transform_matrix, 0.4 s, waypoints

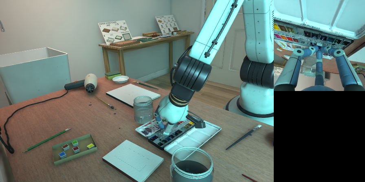R 377 -144 30, -7 -45 -89, 95 -30 7, 4, tips 0 -12 146, 8 8 146, -6 3 144. Base. Camera 784 232 409, -57 -72 -39, -76 65 -7
matrix: 0.299 0.951 -0.075 0.377 0.840 -0.299 -0.452 -0.144 -0.453 0.072 -0.889 0.030; gripper: 0.004; thumb: 0.000 -0.012 0.146; index: 0.008 0.008 0.146; middle: -0.006 0.003 0.144
base: 0.000 0.000 0.000

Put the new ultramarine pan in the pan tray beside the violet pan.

matrix: 0.299 0.951 -0.075 0.378 0.840 -0.300 -0.452 -0.145 -0.452 0.072 -0.889 0.047; gripper: 0.020; thumb: 0.000 -0.018 0.146; index: 0.016 0.009 0.146; middle: -0.016 0.009 0.146
